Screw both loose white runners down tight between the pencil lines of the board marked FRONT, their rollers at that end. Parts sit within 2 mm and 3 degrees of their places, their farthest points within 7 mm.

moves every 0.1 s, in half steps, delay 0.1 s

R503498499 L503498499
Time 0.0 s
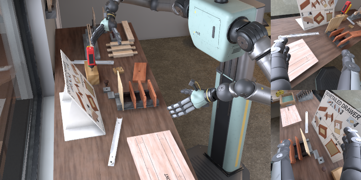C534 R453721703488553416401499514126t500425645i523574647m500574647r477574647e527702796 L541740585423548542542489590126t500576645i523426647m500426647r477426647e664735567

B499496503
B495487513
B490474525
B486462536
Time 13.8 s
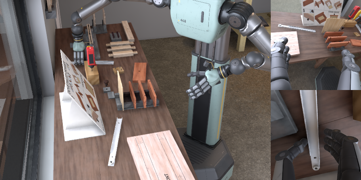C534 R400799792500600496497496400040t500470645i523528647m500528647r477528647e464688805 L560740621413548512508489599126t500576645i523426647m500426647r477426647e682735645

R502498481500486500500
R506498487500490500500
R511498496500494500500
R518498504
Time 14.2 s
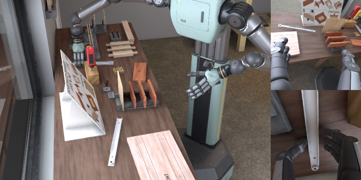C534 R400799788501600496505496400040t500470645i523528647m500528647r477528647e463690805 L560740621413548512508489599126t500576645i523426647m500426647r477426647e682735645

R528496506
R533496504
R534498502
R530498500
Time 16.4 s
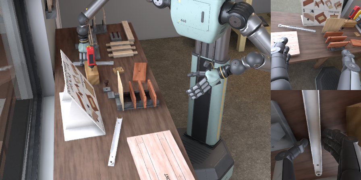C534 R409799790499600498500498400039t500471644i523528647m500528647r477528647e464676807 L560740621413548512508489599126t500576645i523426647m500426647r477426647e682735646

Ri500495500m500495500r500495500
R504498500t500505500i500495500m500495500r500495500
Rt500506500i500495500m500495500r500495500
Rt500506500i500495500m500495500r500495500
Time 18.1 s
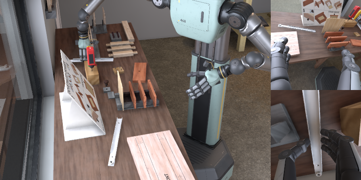C534 R410792790500600497500497400024t500478645i523519647m500519647r477519647e464668806 L560740621413548512508489599126t500576645i523426647m500426647r477426647e682735645

R513418499500486500500
R521410503500478500500
R528402501500470500500
R530402500500466500500
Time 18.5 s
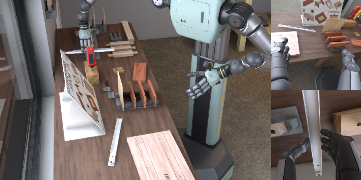C534 R413773790500600497513497401024t500478645i523519647m500519647r477519647e468651805 L560740621413548512508489599126t500576645i523426647m500426647r477426647e682735645

R530400500502466501500
R532400501503466499500
R530398500503466499500
R530400500500464500500
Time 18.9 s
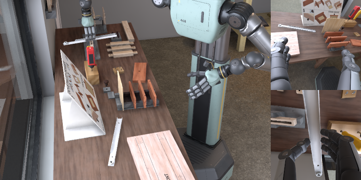C534 R419752790500600499538498407024t500478645i523519647m500519647r477519647e477632802 L560740621413548512508489599126t500576645i523426647m500426647r477426647e682735645

R530402502500466500500
R530406502502468501500e555448494
R526414501502470501500e551470514
R519432502500478500500e539488522
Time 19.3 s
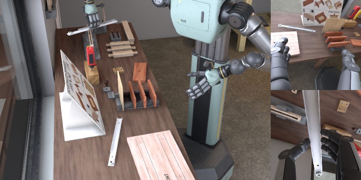C534 R425731790500600500560500420024t500478645i523519647m500519647r477519647e489618800 L560740621413548512508489599126t500576645i523426647m500426647r477426647e682735645

R514456502501486498500e523498517
R507478503501492498500e511502509
R503492499e501502503
Re498500499
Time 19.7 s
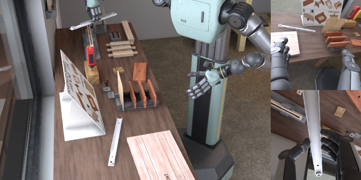C534 R427723790500600500567500426024t500478645i523519647m500519647r477519647e496616804 L560740621413548512508489599126t500576645i523426647m500426647r477426647e681735645

R502498501
hold
hold
R504498502
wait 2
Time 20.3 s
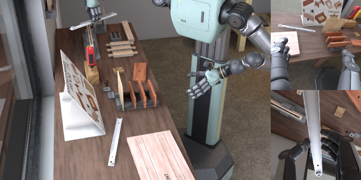C534 R427723790501600500567499426024t500478645i523519647m500519647r477519647e496617804 L560740621413548512508489599126t500576645i523426647m500426647r477426647e682735645

B500501500
B502508501
R504498502 B505522504
B508537506
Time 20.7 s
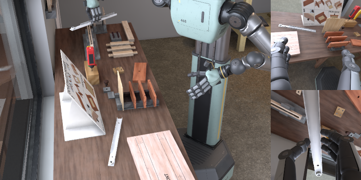C534 R428724789501600499567499426024t500478645i523519647m500519647r477519647e496617802 L561740620413548512508489599126t500576645i523426647m500426647r477426647e682735645

B510548508
R511490490501500503500 B512555510
B513556510
B512551509
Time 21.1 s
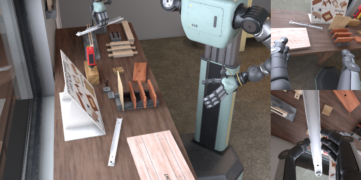C534 R441723766500600500569500428024t500478645i523519647m500519647r477519647e507616785 L579741601413547510505488599126t500576645i523426647m500426647r477426647e697735632

B509543507
B506530505
B503515503
hold
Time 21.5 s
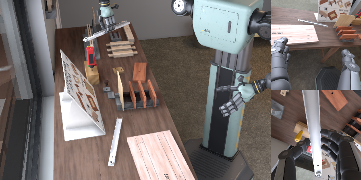C534 R451723750500600500570500429024t500478645i523519647m500519647r477519647e518617768 L592741587412547508503488599126t500576645i523426647m500426647r477426647e711735619

hold
R496502505
hold
hold
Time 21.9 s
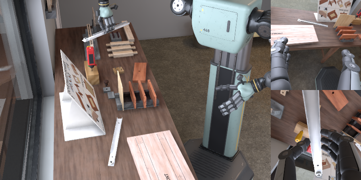C534 R449724751501600499570499429024t500478645i523519647m500519647r477519647e518617768 L590740588413548508503489599126t500576645i523426647m500426647r477426647e711735618

hold
hold
hold
hold
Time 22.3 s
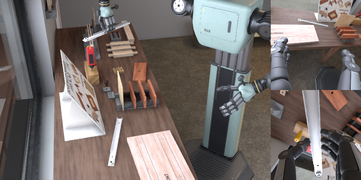C534 R450723750500600500570500429024t500478645i523519647m500519647r477519647e518617767 L591740587412548508503489599126t500576645i523426647m500426647r477426647e711735618

hold
B505503501
B516509502
B529516504
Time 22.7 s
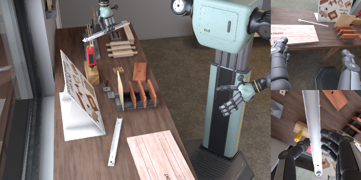C534 R450723750500600499571499429024t500478645i523519647m500519647r477519647e518617767 L591740587412548508503489599126t500576645i523426647m500426647r477426647e711735617

B540522505
B548526507
B550527507
B547526507
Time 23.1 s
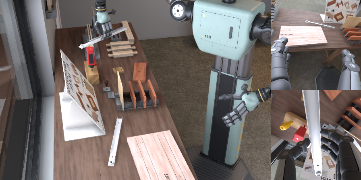C534 R446723726500600500572500430024t500478645i523519647m500519647r477519647e515616748 L590740565412548506501489599126t500576645i523426647m500426647r477426647e710735601

B539522505
B528516504
B514508502
hold
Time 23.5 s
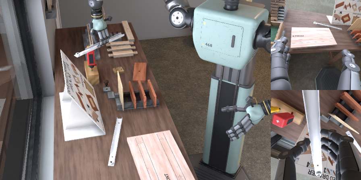C534 R444723705500600500573500431024t500478645i523519647m500519647r477519647e511617726 L590741547412548505500488599126t500576645i523426647m500426647r477426647e709735583

hold
hold
hold
hold
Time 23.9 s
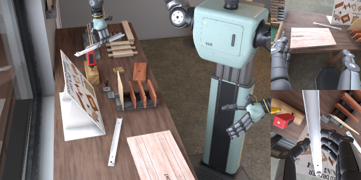C534 R444723707500600499573499431024t500478645i523519647m500519647r477519647e511617725 L590740549412548505500489599126t500576645i523426647m500426647r477426647e709735583

hold
hold
hold
hold
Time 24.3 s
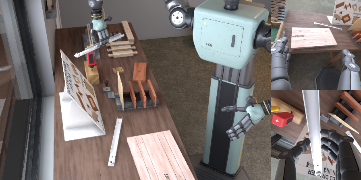C534 R444723706500600500573500431024t500478645i523519647m500519647r477519647e511617725 L590740547412548505500489599126t500576645i523426647m500426647r477426647e709735582

R503498499
R513500482496498500500e503512517
R524502460491496500500e507526538
R537502442486492502500e510540557
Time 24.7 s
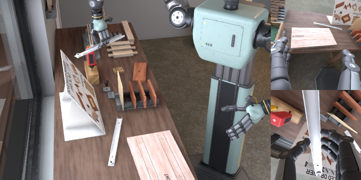C534 R445724703500600498573498432024t500478645i523519647m500519647r477519647e511618726 L590741548412548505500489599126t500576645i523426647m500426647r477426647e709735582

R547504425481490503500e511540553
R554506414478488501500
R554508408478488499500
R553508405478488499500
